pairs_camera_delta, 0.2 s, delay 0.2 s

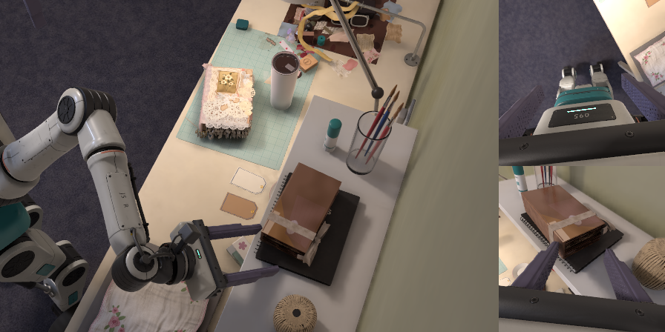R 23 156 1143, 79 -3 61, 35 83 -42, 75. L -472 -338 1273, -2 47 88, 69 65 -33, 128. Camera 1621, 3 -47 -88

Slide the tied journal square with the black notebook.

R: position x=+9 y=+7 z=-5 rotation rx=+0.0 ry=+0.1 rz=+0.1 | L: position x=+0 y=+0 z=+0
